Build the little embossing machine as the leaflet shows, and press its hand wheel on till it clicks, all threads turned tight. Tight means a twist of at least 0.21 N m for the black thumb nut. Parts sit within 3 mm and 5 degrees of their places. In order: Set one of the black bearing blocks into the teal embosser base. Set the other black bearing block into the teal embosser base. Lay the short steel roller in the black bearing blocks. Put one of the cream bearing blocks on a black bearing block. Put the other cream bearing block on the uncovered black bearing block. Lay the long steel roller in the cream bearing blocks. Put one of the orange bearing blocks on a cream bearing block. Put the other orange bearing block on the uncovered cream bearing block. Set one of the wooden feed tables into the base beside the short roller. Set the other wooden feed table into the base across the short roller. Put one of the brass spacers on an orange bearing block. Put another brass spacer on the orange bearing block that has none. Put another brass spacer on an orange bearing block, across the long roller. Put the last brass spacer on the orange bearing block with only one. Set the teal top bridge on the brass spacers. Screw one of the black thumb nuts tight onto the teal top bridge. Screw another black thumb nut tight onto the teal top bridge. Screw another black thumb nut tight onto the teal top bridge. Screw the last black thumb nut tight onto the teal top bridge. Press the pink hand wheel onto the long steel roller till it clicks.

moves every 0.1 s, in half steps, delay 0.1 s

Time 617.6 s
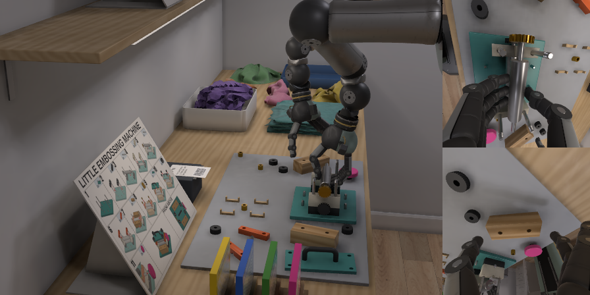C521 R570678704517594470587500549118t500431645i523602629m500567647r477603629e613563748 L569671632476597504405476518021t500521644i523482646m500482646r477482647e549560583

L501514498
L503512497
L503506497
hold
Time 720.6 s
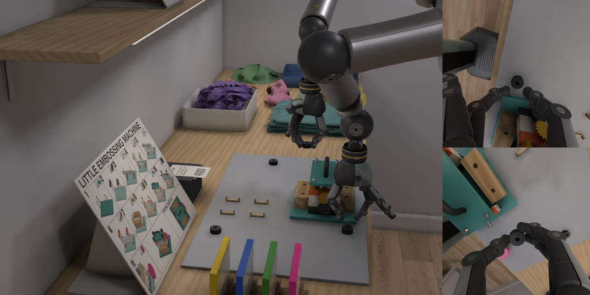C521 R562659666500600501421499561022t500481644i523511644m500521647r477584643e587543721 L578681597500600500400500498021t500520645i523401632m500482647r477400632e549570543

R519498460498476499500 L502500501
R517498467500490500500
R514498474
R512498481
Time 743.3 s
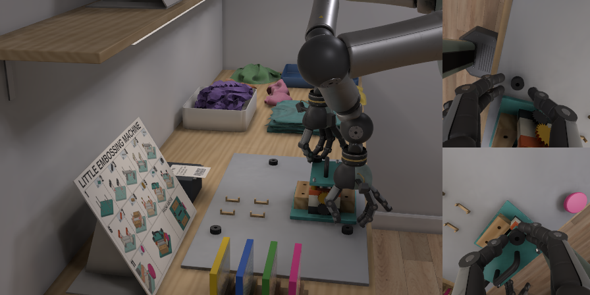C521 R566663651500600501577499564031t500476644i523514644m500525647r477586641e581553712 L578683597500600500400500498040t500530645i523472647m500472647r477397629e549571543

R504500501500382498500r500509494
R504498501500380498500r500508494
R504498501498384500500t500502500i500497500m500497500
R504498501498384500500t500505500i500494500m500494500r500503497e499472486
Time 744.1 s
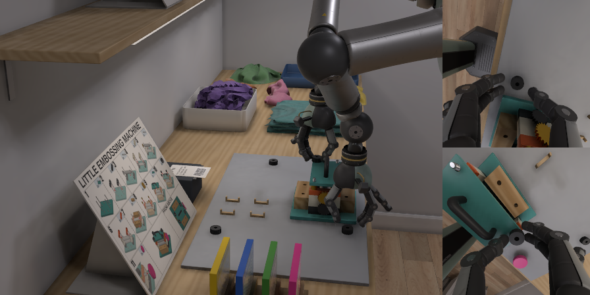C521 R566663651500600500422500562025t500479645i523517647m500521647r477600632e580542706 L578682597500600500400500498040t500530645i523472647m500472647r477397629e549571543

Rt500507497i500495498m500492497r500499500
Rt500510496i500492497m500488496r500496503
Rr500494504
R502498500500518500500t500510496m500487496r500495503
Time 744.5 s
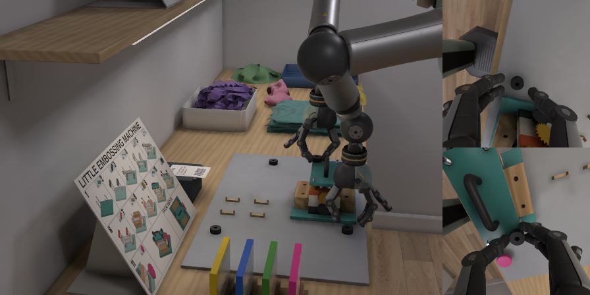C521 R566663651500600500409500541023t500481644i523512645m500521647r477596635e579541705 L578682597500600500400500498040t500530645i523472647m500472647r477397629e549571543

R502500500500564500500r500498502
R502500500500602500500t500510497e501522514
R500498500500616502500i500499500r500501499
R500498500500620502500
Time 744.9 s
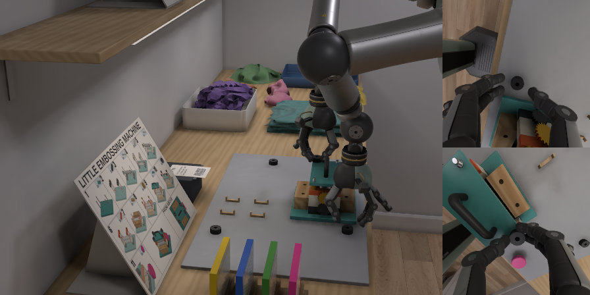C521 R566663651500600500434500575022t500481644i523508644m500521647r477589640e580543707 L578682597500600500400500498040t500530645i523472647m500472647r477397629e549570543

R500498500500620500500r500498501
R500500500500620500500r500496502
R500500500500620502500
R500498500502618501500t500509497r500496502e502526508
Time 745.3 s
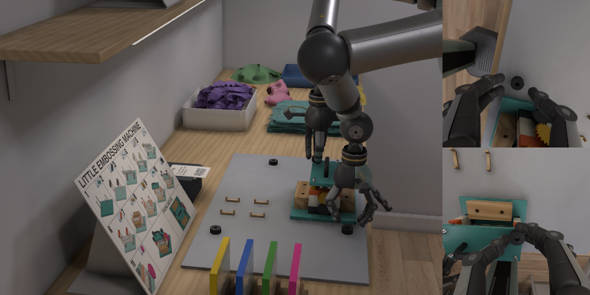C521 R566663651500600500518500598022t500481644i523508644m500521647r477587641e580550711 L578682597500600500400500498040t500530645i523472647m500472647r477397629e549570543

R500498502500618500500m500488497r500495502
R500498502500620500500e504524509
R502500501500616500500t500508497i500501500r500495502
R502500501500620500500t500505498m500493498r500499501
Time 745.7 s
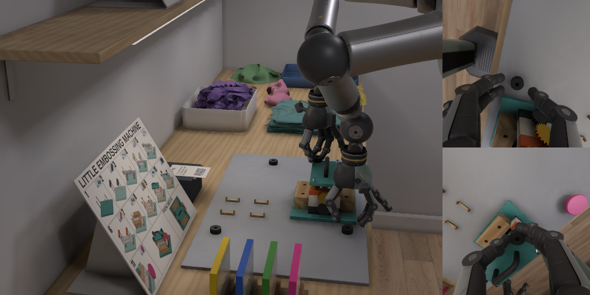C521 R565663651500600500582500557022t500481644i523507644m500521647r477582643e581556714 L578682597500600500400500498040t500530645i523472647m500472647r477397629e549571543

R502498501500618500500t500501500i500501500m500499500r500502499
R502498501500582500500t500499500m500501500
R504498499500492500500e497492495
R504498499500414500500t500499500i500501500m500501500e493474487
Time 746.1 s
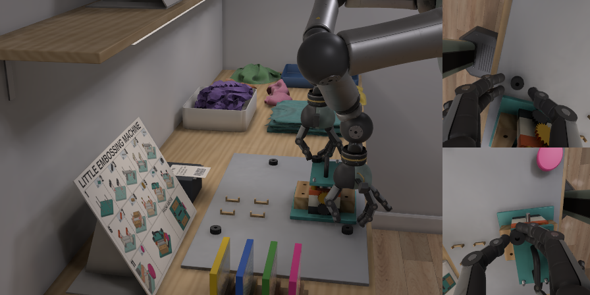C521 R565663651500600499596499472024t500480645i523508644m500522648r477581643e582561716 L578682597500600500400500498040t500530645i523472647m500472647r477397629e549571543

R503498497500386500500t500499500i500502500
R503498497500382500500t500496499i500504500m500504499
R504498499500380500500t500495500i500511502r500509495
R504498499498382500500t500495500i500512502m500503499r500515491e496470491
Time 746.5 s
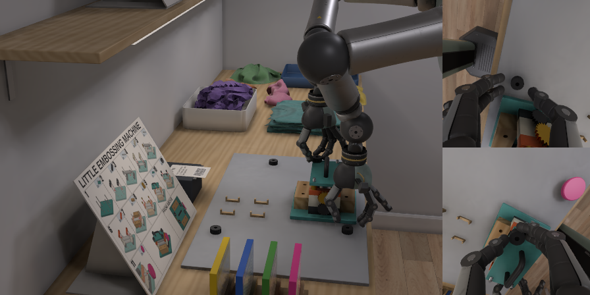C521 R565663651501600500589499545028t500478645i523510644m500524647r477582643e581556713 L578683597500600500400500498040t500530645i523472647m500472647r477397629e549570543

R504498501498384500500t500497500i500511502m500500499r500516490
R502498501500382500500t500499500m500498500r500511492
R504500501500382500500i500504501r500506495
R504498501500382500500t500502500i500498500r500504496
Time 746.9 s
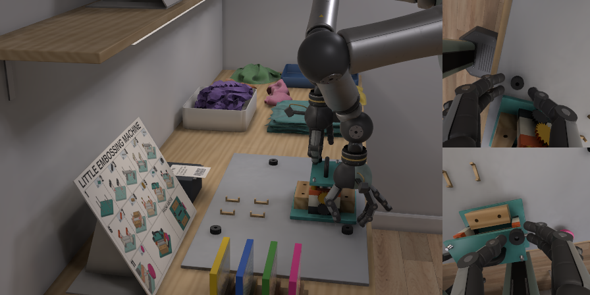C521 R566663651500600500521500598034t500474645i523522646m500526646r477599633e580550711 L578682597500600500400500498040t500530645i523472647m500472647r477397629e549570543

R504498501500382500500t500504500i500496500m500495500
R504498501500382498500t500504500r500503497e498470482
R504500501500380498500t500504500i500496500m500495500
R502500501498418500500t500504500i500496500m500495500
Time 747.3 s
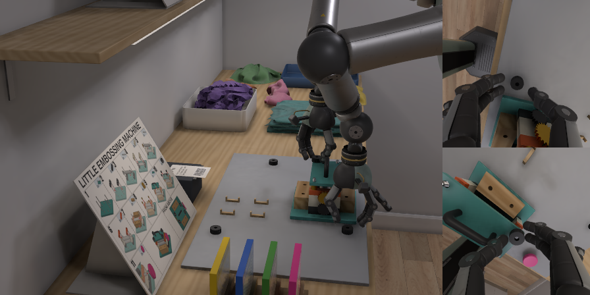C521 R566663651500600500437500578027t500477644i523520646m500522647r477599632e579544707 L578683597500600500400500498040t500530645i523472647m500472647r477397629e549570543

R502498500498510500500t500501501m500500499
R502498500500586500500t500502499i500499499m500496498r500503498
R502500500500616500500t500507497i500497498m500492497r500499500e501526512
R501500498500620502500t500510496i500494498m500489497r500496503
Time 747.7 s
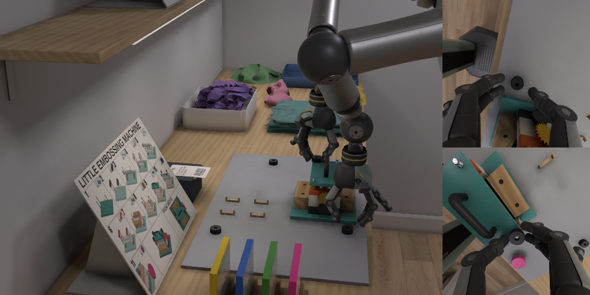C521 R566663651500600500434500575025t500479645i523516646m500522646r477600632e580544708 L578682597500600500400500498040t500530645i523472647m500472647r477397629e549570543

R501498498502620501500r500494505
R500498500502620500500t500509497r500494505
R500498500500618500500t500509497i500498499m500489497r500493505
R500498500500618502500i500498500r500493505
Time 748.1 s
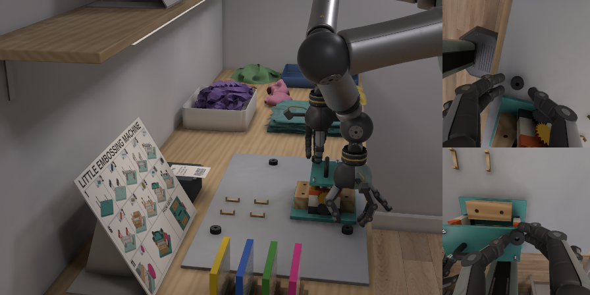C521 R566663651500600500518499598023t500481644i523511644m500521646r477595635e580550711 L578682597500600500400500498040t500530645i523472647m500472647r477397629e549570543

R500498500500618502500t500509497m500488497r500494504e504526509
R500498502500616500500r500494504
R502498501500618500500t500509497r500497502
R502498501500618502500t500506498m500493498r500499500e502522508
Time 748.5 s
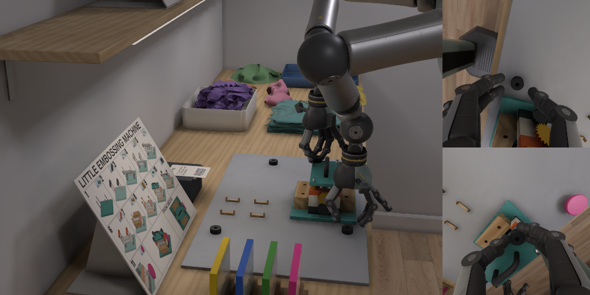C521 R565663651500600500588500548022t500481644i523510644m500521647r477588641e581556714 L578683597500600500400500498040t500530645i523472647m500472647r477397629e549571543

R502498501500618502500t500501500m500499500r500502499
R502498500500582500500t500499500i500501500m500501500r500503498
R502498500500492500500i500502500
R504498499500414500500t500499499m500501499
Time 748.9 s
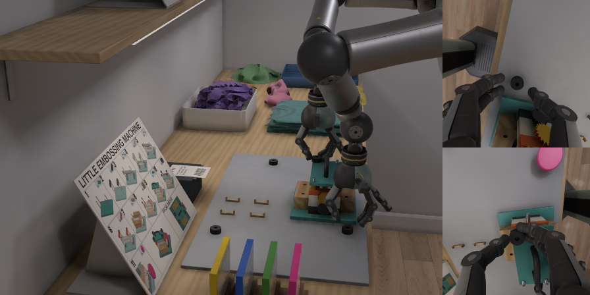C521 R565663651500600500596500472025t500480645i523509644m500522647r477589640e582560716 L578682597500600500400500498040t500530645i523472647m500472647r477397629e549571543

R503498497500384500500i500502500e492470485
R503498497500380500500t500497499i500504500m500504499r500502498
R504498499500382500500t500497500m500504500
R504498501500382500500i500506501m500503501r500507496
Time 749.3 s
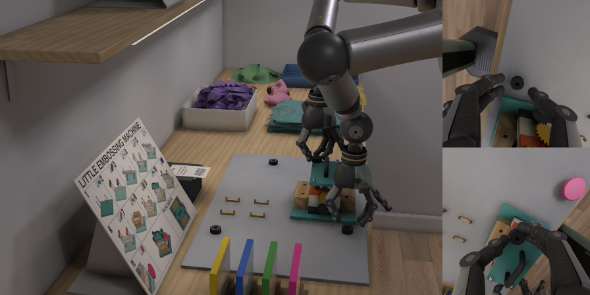C521 R565663651500600500589500545027t500478644i523512644m500524646r477585643e581555713 L578682597500600500400500498040t500530645i523472647m500472647r477397629e549571543

R502498501500382500500t500498501i500508502m500500501r500513491
R504498501500382498500t500498501i500508502m500498500r500514490e495470487
R504498501500382498500i500507502r500509493
R504498501498382500500t500501501i500499501m500497500r500510491
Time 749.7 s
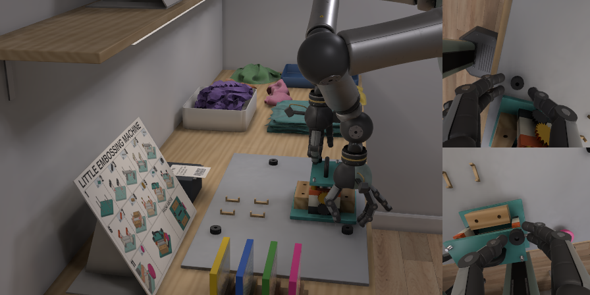C521 R566663651500600501521499598032t500475644i523520646m500526647r477592638e580550711 L578682597500600500400500498040t500530645i523472647m500472647r477397629e549570543

R504500501498384500500t500504500i500496500m500495500
R502498501500380500500i500495500e498470482
R504500501500384500500t500505500i500496500m500495500
R502498501500400500500t500499500i500501500m500499500
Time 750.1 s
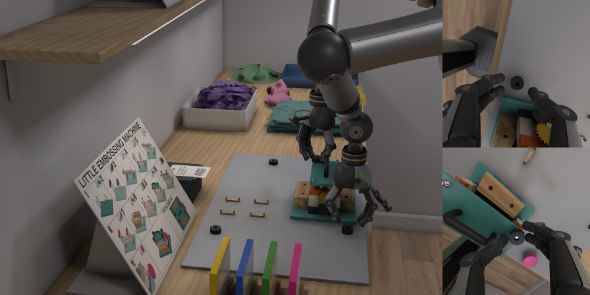C521 R566663651500600500437500578026t500478645i523519646m500522647r477597634e580544708 L578683597500600500400500498040t500530645i523472647m500472647r477397629e549570543

R502498500500446498500t500503499i500498499m500497499r500504496
Rt500507497i500495498m500493497r500501499
Rt500510497i500493498m500491497r500497502
Rt500505498i500497499m500494498r500495504
